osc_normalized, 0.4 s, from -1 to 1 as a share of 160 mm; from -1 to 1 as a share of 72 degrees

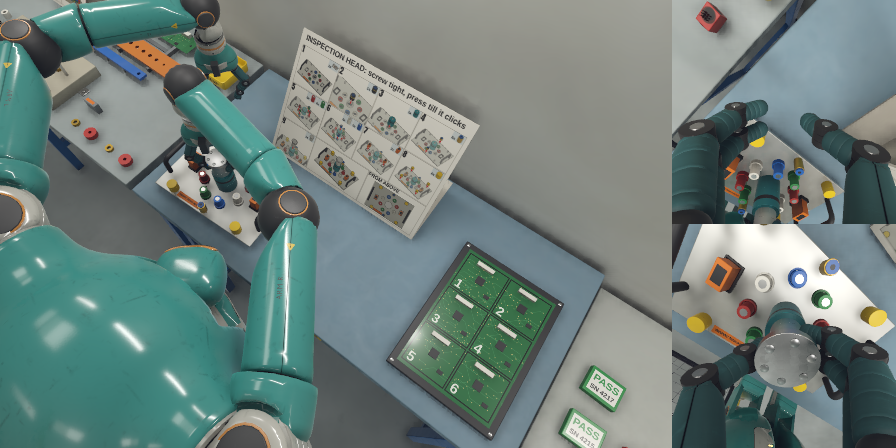R 370 233 106, 0 0 -100, 69 -72 0, 26, tips 0 -21 144, 12 22 146, -12 22 146. L 526 353 104, 1 0 -100, 70 -71 1, 30, tips 0 24 145, 12 -23 146, -12 -23 146. Base. Camera 99 -273 897, 36 24 -90, 60 -80 2

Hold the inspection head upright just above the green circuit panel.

[0.000, -0.084, 0.168, 0.000, -0.004, 0.013, 0.82, 0.000, 0.000, 0.000, 0.000, 0.000, 0.000, 0.000, 0.000, 0.000, 0.000, 0.000, 0.000, 0.000, 0.000, 0.000, 0.53, 0.000, 0.000, 0.000, 0.000, 0.000, 0.000, 0.000, 0.000, 0.000, 0.000, 0.000, 0.000]
